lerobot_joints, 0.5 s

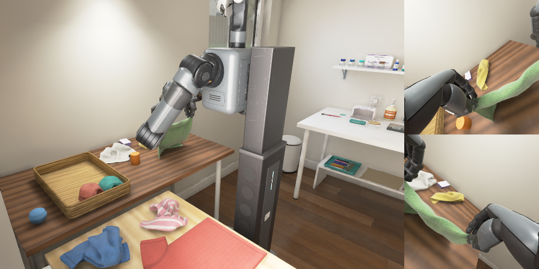R joints -2 28 -36 134 -3 -87 44, 443 -131 944, 0 1 -100, 100 1 0, 0, tips 15 42 121, 24 57 124, 6 59 124, -13 53 121. L joints 15 37 -50 131 3 -90 62, 455 80 948, 0 -1 -100, -100 1 0, 1, tips 18 -41 122, 25 -59 125, 6 -58 124, -13 -53 121. Torso joints 722. Base. Camera -560 910 1378, 61 -70 -36, -75 -66 2
{"right_j1.pos": -1.6, "right_j2.pos": 28.3, "right_j3.pos": -36.1, "right_j4.pos": 134.2, "right_j5.pos": -3.0, "right_j6.pos": -87.1, "right_j7.pos": 44.0, "right_grip.pos": 0, "right_thumb_x.pos": 15.1, "right_thumb_y.pos": 41.5, "right_thumb_z.pos": 121.5, "right_index_x.pos": 24.4, "right_index_y.pos": 56.9, "right_index_z.pos": 124.3, "right_middle_x.pos": 5.6, "right_middle_y.pos": 59.1, "right_middle_z.pos": 124.0, "right_ring_x.pos": -13.1, "right_ring_y.pos": 53.5, "right_ring_z.pos": 120.9, "left_j1.pos": 14.8, "left_j2.pos": 36.5, "left_j3.pos": -49.9, "left_j4.pos": 131.0, "left_j5.pos": 2.6, "left_j6.pos": -90.4, "left_j7.pos": 62.4, "left_grip.pos": 1, "left_thumb_x.pos": 18.3, "left_thumb_y.pos": -40.8, "left_thumb_z.pos": 122.1, "left_index_x.pos": 24.5, "left_index_y.pos": -58.6, "left_index_z.pos": 124.8, "left_middle_x.pos": 5.6, "left_middle_y.pos": -57.8, "left_middle_z.pos": 124.2, "left_ring_x.pos": -13.1, "left_ring_y.pos": -53.1, "left_ring_z.pos": 120.7, "t1.pos": 722.4, "forward.pos": 0.0, "left.pos": 0.0, "turn_left.pos": 0.0}

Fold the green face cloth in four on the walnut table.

{"right_j1.pos": -7.5, "right_j2.pos": 30.4, "right_j3.pos": -39.2, "right_j4.pos": 135.9, "right_j5.pos": -6.9, "right_j6.pos": -84.0, "right_j7.pos": 46.1, "right_grip.pos": 0, "right_thumb_x.pos": 18.9, "right_thumb_y.pos": 53.2, "right_thumb_z.pos": 117.0, "right_index_x.pos": 23.5, "right_index_y.pos": 48.7, "right_index_z.pos": 121.2, "right_middle_x.pos": 5.6, "right_middle_y.pos": 54.2, "right_middle_z.pos": 122.1, "right_ring_x.pos": -13.2, "right_ring_y.pos": 53.4, "right_ring_z.pos": 120.9, "left_j1.pos": 10.0, "left_j2.pos": 38.1, "left_j3.pos": -53.4, "left_j4.pos": 132.7, "left_j5.pos": -2.5, "left_j6.pos": -88.4, "left_j7.pos": 64.4, "left_grip.pos": 0, "left_thumb_x.pos": 19.2, "left_thumb_y.pos": -56.2, "left_thumb_z.pos": 115.8, "left_index_x.pos": 23.5, "left_index_y.pos": -47.0, "left_index_z.pos": 120.4, "left_middle_x.pos": 5.6, "left_middle_y.pos": -52.6, "left_middle_z.pos": 121.9, "left_ring_x.pos": -13.2, "left_ring_y.pos": -53.4, "left_ring_z.pos": 120.8, "t1.pos": 722.5, "forward.pos": 0.0, "left.pos": 0.0, "turn_left.pos": 0.0}
